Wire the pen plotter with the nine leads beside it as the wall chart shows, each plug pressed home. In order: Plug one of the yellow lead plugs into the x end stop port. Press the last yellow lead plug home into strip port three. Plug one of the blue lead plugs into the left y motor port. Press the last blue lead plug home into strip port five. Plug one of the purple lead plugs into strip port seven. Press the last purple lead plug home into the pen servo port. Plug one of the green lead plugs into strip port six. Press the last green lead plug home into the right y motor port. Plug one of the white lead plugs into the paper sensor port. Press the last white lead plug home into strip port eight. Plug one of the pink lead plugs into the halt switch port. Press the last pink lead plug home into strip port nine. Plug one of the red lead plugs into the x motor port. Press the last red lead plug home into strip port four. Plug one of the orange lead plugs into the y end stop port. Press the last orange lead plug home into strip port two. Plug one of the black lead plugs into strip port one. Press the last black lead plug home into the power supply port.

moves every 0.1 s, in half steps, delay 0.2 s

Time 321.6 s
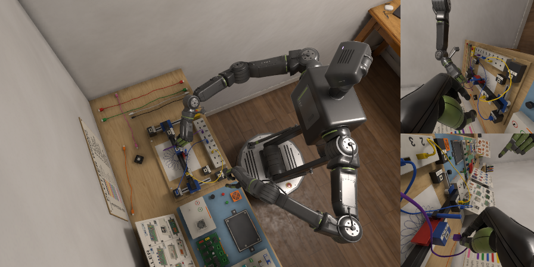C568 R485824366439569461543488411000t515541626i517554626m507544568r490541560l479541555e562790451 L540797317434574489516500401012t515472624i515434626m507456574r490460566l478461560e641762265

R504504502494500501500
hold
hold
hold
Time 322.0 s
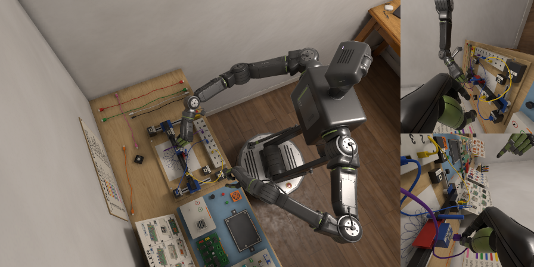C568 R485826366438566458542483411000t515541626i517554626m507544568r490541560l479541555e563794452 L540797317434574489516500401012t515472624i515434626m507456574r490460566l478461560e641762265

hold
hold
hold
R504496502
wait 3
R501500502
R501502502497498499500
R503502501
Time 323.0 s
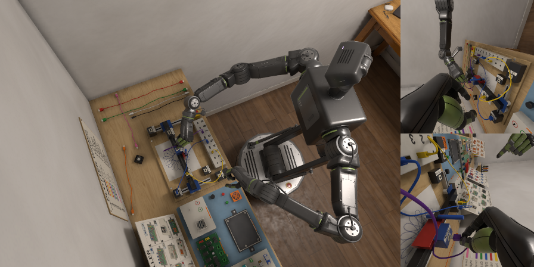C568 R486826366438566458542483411000t515541626i517554626m507544568r490541560l479541555e563794452 L540797317434574489516500401012t515472624i515434626m507456574r490460566l478461560e641762265

R502504503497502499500
R502504503496504498500
R501506506495506496500
hold
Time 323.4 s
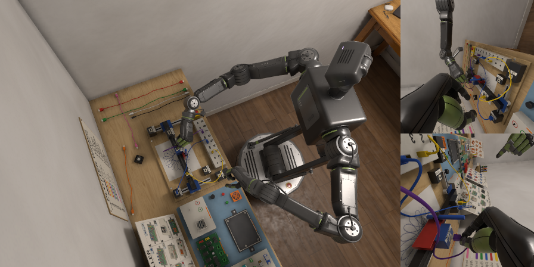C568 R485827366439566456542481411000t515541625i517554626m507544568r490541560l479541555e563795451 L540797317434574489516500401012t515472624i515434626m507456574r490460566l478461560e641762265

R502502503
hold
Rt502509498
Rt502511497i502488496m500500499r499500499l500500499
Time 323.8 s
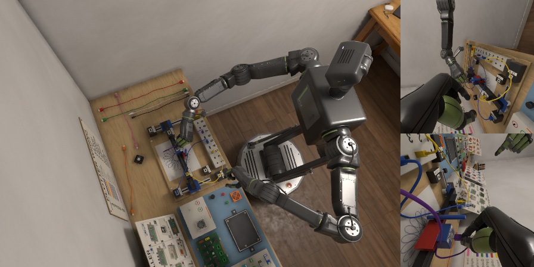C568 R485828366439566457540478411000t514542625i517553626m507544568r490541560l479541555e564796452 L540797317434574489516500401012t515472624i515434626m507456574r490460566l478461560e641762265

R502504503502504492500t502513496i502487495m500500498r499501498l500500498
R501506502503506482500m500500497r500501497
R501510502502510476500l500501498
R501512502502512476500m500501498r500501498l500501498
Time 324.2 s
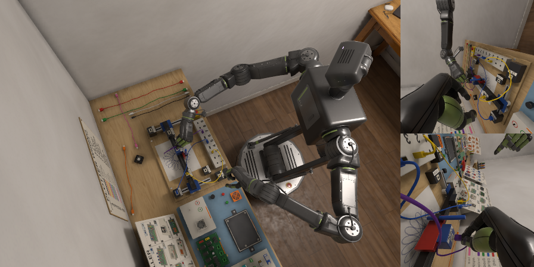C568 R485828366441569458537477410000t513543625i517552626m507544566r490542559l478541554e563795452 L540797317434574489516500401012t515472624i515434626m507456574r490460566l478461560e640762265

R502516503500512481500m500501498
R503520505498510489500i502487495r499501498e501504502
R503520505497506495500e501506506
Re502504499
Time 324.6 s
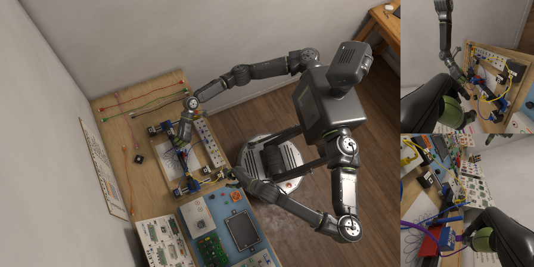C568 R485828366448576462527472408000t511544624i516553626m507545564r490543557l478542552e563793449 L540797317434574489516500401012t515472624i515434626m507456574r490460566l478461560e640762265

hold
hold
hold
hold
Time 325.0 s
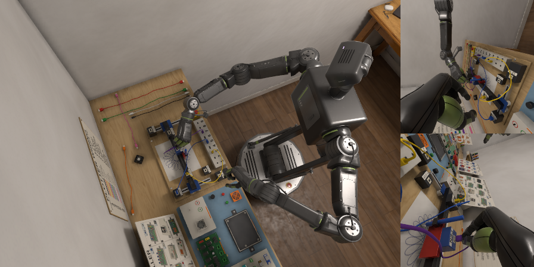C568 R485829366448576461525470408000t511545624i516553626m507545563r489543556l478542551e562793450 L540797317434574489516500401012t515472624i515434626m507456574r490460566l478461560e640762265

R503516505501500497500t505513496i503484494
R502520508495502496500i503483494
R502520508491502493500
R503522510491504493500
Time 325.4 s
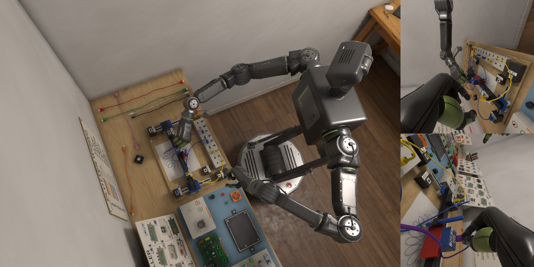C568 R485829366448576461524469408000t511545624i516553626m507545563r489543556l478542551e563793450 L540797317434574489516500401012t515472624i515434626m507456574r490460566l478461560e640762265

R501518506494506494500
R501518506497506495500
R503518505
hold
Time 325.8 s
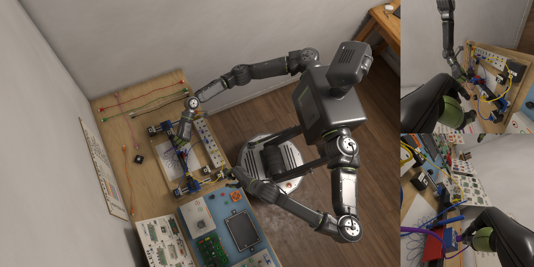C568 R486830367450575457520462410000t511545624i516553626m507545563r489543556l478542551e564796451 L540797317434574489516500401012t515472624i515434626m507456574r490460566l478461560e640762265

hold
R500516504
hold
R503516505
hold
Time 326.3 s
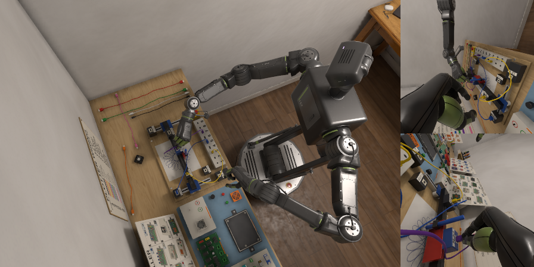C568 R486830367450575457519461410000t511545624i516553626m507545563r489543556l478542551e564797452 L540797317434574489516500401012t515472624i515434626m507456574r490460566l478461560e640762265

R500516504
hold
hold
hold
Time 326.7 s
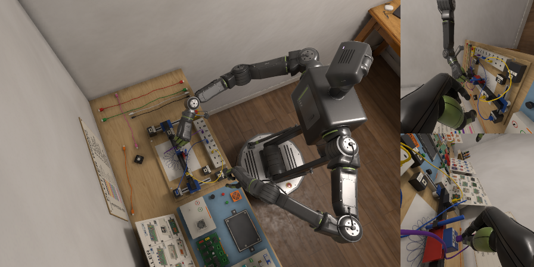C568 R486830367450575457519461410000t511545624i516553626m507545563r489543556l478542551e564797452 L540797317434574489516500401012t515472624i515434626m507456574r490460566l478461560e640762265

R502510503
R501504502
R498500501t505506498i502489496m500500502r500499502l501499501
R500496500t505495500i500501499m500497505r500499504l501498505
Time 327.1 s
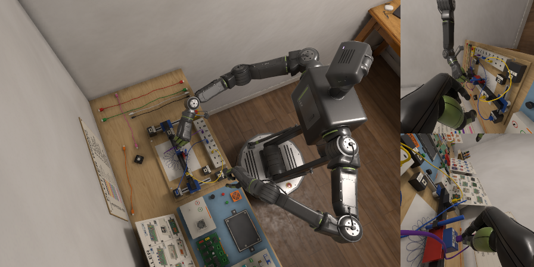C568 R486830367450575457519461410000t511545624i516553626m507545563r489543556l478542551e564796452 L540797317434574489516500401012t515472624i515434626m507456574r490460566l478461560e640762265

R501496502t504488500i499509500m500499509r501497507
R502494503t504488499i498513500m500499509r500498508
R507488503504500502500t504490500i498514499
R514478501508498505500t501495500i498512499r500500502l500500502
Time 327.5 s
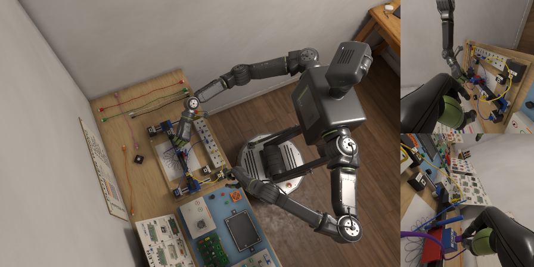C568 R485830367450576458519462409000t513538624i517553626m507543570r490541561l478540556e563796452 L540797317434574489516500401012t515472624i515434626m507456574r490460566l478461560e640762265

R518474503515496505500t500499500r500500502
R518478503520498507500i500499500r500500501
R519476500526498508500i500496501l500500502
R519476500531496509500
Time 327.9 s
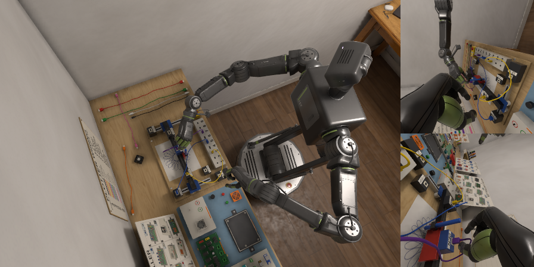C568 R487826367448577463521470407009t515531624i515566624m507543574r490540566l478540558e563793455 L540797317434574489516500401012t515472624i515434626m507456574r490460566l478461560e641762265

R519466500532494511500l501500501
R519456505530492512500i500499500
R517442520521488511500e492450514
R509436534505484509500e499468529
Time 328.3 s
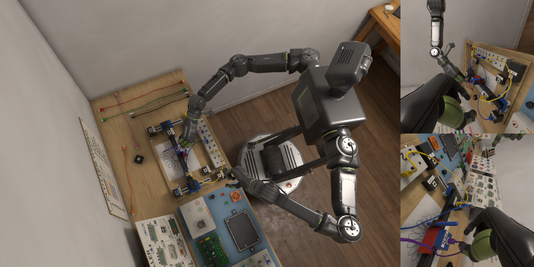C568 R491820367443579479526493404006t515531624i515562625m507543574r490540566l478540559e560784457 L540797317434574489516500401012t515472624i515434626m507456574r490460566l478461560e641762265

R504440542498484508500e501482532
R502450538497486507500e502488527
R501462530497488507500
R502470522498492504500
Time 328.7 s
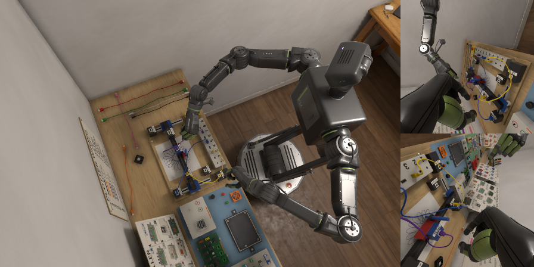C568 R492808374440576477536500407006t515531624i515562625m507543574r490540566l479540559e559776462 L540797317434574489516500401012t515472624i515434626m507456574r490460566l478461560e640762265

R501482513499496503500
hold
hold
hold
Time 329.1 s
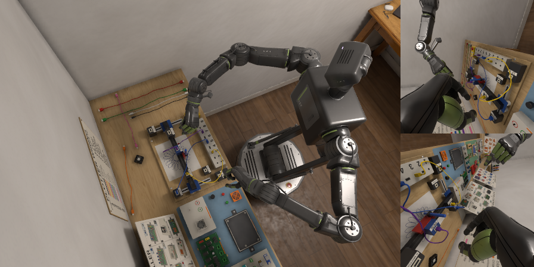C568 R492803377439574473541500409006t515531624i515562625m507543574r490540566l479540559e560774466 L540797317434574489516500401012t515472624i515434626m507456574r490460566l478461560e641762265

hold
hold
R502500503
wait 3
B502499503
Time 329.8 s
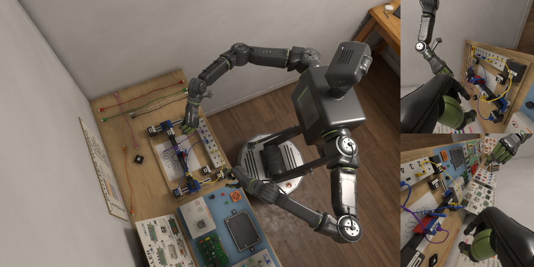C568 R492804377439574473541500409006t515531624i515562625m507543574r490540566l479540559e560775466 L540797317434574489516500401012t515472624i515434626m507456574r490460566l478461560e641762265

B509496513
B519491528
B530487543
B538483555
B545481564
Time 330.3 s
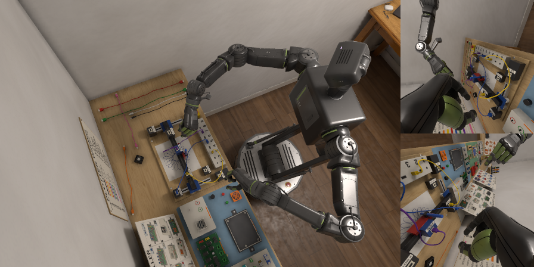C568 R490803372440574471544501410006t515531624i515562625m507543574r490540566l479540559e553775463 L541797313434574487520500402012t515472624i515434626m507456574r490460566l478461560e641762266

B549479570
B551479573
B551479574
B549480571
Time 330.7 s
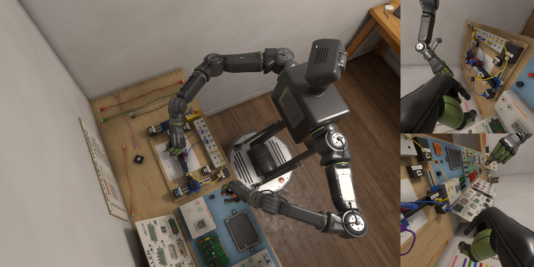C568 R476804347446574460560500420006t515531624i515562625m507543574r490540566l479540559e524775447 L537797298438574475537500407012t515472624i515434626m507456574r490460566l478461560e646762269

B544482564
B538484554
B530488542
B520491529
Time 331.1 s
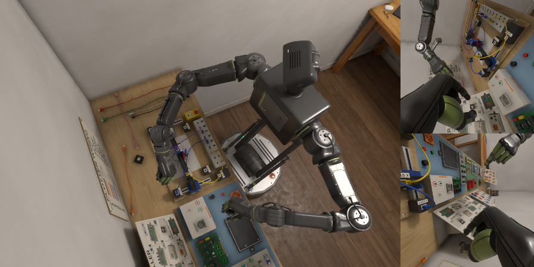C568 R469804314456574450575500434006t515531624i515562625m507543574r490540566l479540559e494775423 L538797279445574463556500417012t515472624i515434626m507456574r490460566l478461560e652762275

B509496515
hold
R506494506498500500500
hold
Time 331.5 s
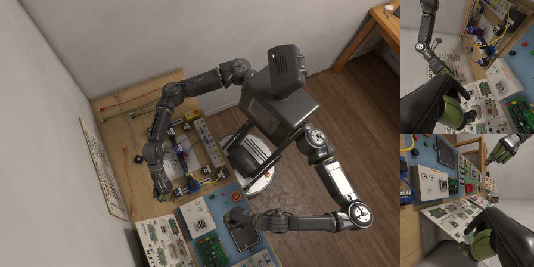C568 R468804299461575446581500442006t515531624i515562625m507543574r490540566l479540559e482774411 L540798271448574458564500423012t515472624i515434626m507456574r490460566l478461560e654762277

hold
hold
hold
hold
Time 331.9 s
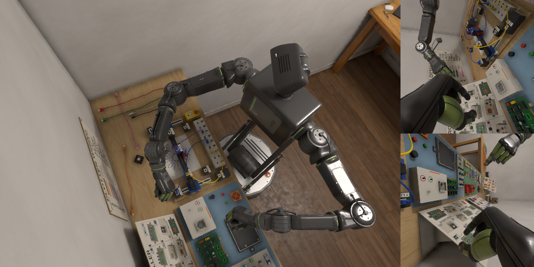C568 R469803300461574445581500442006t515531624i515562625m507543574r490540566l479540559e483775410 L542797271448574457564500423012t515472624i515434626m507456574r490460566l478461560e654762277

hold
hold
R496500512502508498500t500497500i500503500
R488502520506518496500t500495500i500505500
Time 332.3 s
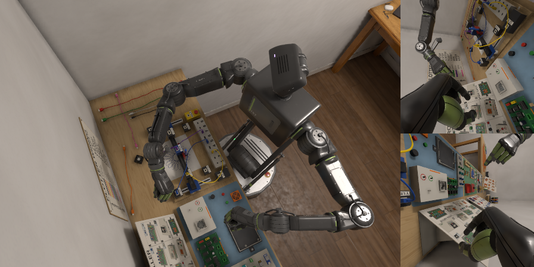C568 R469804299461574445581500442006t515531624i515562625m507543574r490540566l479540559e483775411 L541797271448574458564500423012t515472624i515434626m507456574r490460566l478461560e654762277

R482504528506526494500
R478504532508530492500
R474504540510534488500
R472504544510540488500
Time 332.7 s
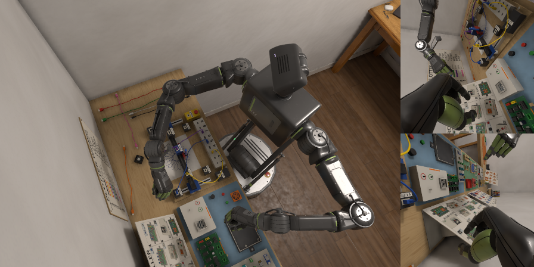C568 R466804303457577452574500433012t515527624i515566625m507543574r490540566l479540559e482773414 L541797271448574458564500423012t515472624i515434626m507456574r490460566l478461560e654762277

R468508550510546486500
R465508552508550482500e492478524
R461510554508552480500
R461510554506552480500
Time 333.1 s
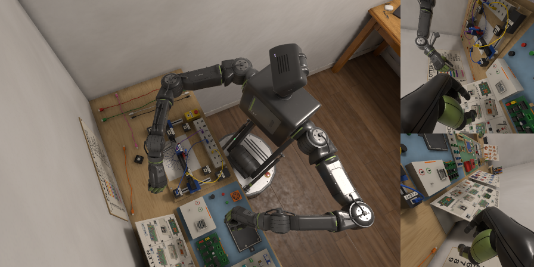C568 R460806312453584472552500414013t515527624i515567625m507543574r490540566l479540559e480770420 L541797271448574458564500423012t515472624i515434626m507456574r490460566l478461560e654762277

R461510556504552480500
R459510556504552480500
R459510556502552480500
R459510556500552480500
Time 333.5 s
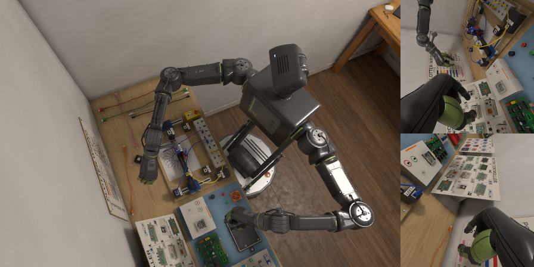C568 R451809324459591493516499401014t515527624i515567625m507543574r490540566l479540559e479767426 L541797271448574458564500423012t515472624i515434626m507456574r490460566l478461560e654763277

R459510558496552480500
R459510558494552480500e498500526
R459510560494552480500e498496526
R457510560492552482500
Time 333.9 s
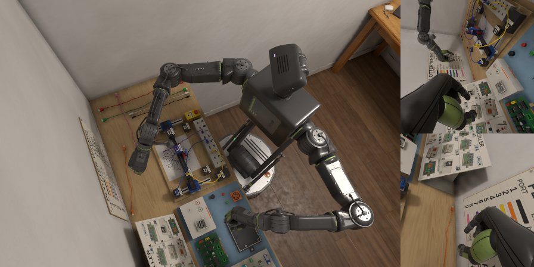C568 R443812336474596506477500403014t515527624i515567625m507543574r490540566l479540559e478767431 L541797271448574458564500423012t515472624i515434626m507456574r490460566l478461560e654763277

R459512560490552484500
R461510560488552484500
R459512562486552484500
R459512562484552486500
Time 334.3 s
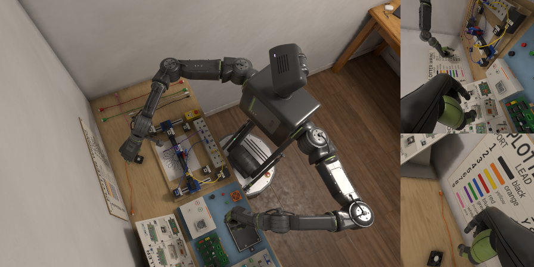C568 R434815349490599507442500419014t515527624i515567625m507543574r490540566l479540559e478768438 L541797271448574458564500423012t515472624i515434626m507456574r490460566l478461560e654763277

R461512562484552488500
R463510562484552490500
R463512564482552492500e506506536
R463512564480552494500e506500536
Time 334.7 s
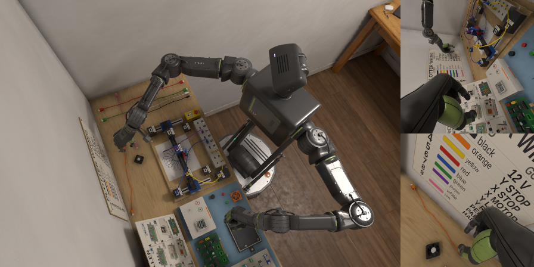C568 R425818361502600497415500447014t515527624i515567625m507543574r490540566l479540559e479770446 L541797272448574457564500423012t515472624i515434626m507456574r490460566l478461560e654763277

R465512564480550496500e506506532
R465512562480550496500e506508528
R465512562480552498500e506510524
R465514562480552500500
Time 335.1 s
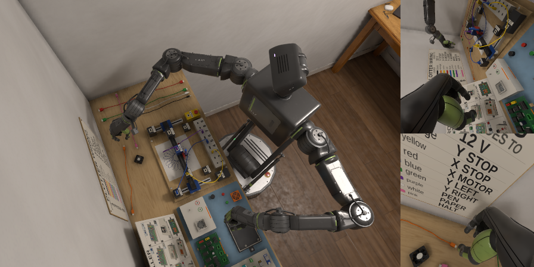C568 R417821374503598482401500483014t515527624i515567625m507543574r490540566l479540559e480771454 L541797272448574458564500423012t515472624i515434626m507456574r490460566l478461560e654762277

R467510562480552504500
R469512562480552506500
R469514560480552506500
R469518560482552508500
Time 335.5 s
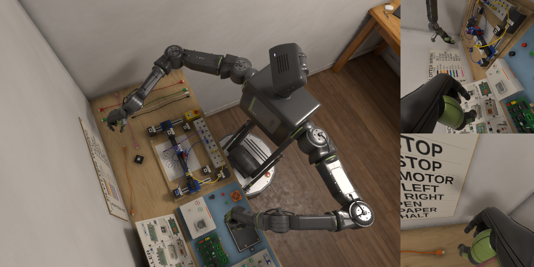C568 R409824387493595468402500521014t515527624i515567625m507543574r490540566l479540559e482773460 L541797272448574457564500423012t515472624i515434626m507456574r490460566l478461560e654762277

R469520560484552510500
R469522558484552512500
R471528556484552514500e498514490
R473534552486550514500
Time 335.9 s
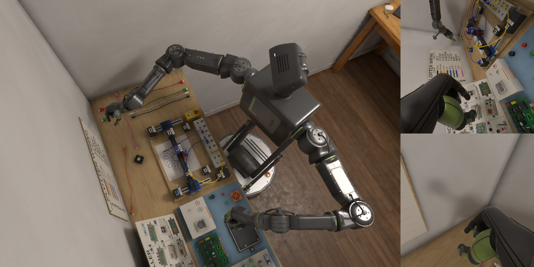C568 R400828400474589462417500556014t515527624i515567625m507543574r490540566l479540559e483777463 L541797272448574457564500423012t515472624i515434626m507456574r490460566l478461560e654762277

R474538546488546514500
R478544540492540512500
R482548534494532510500
R486550526496524508500
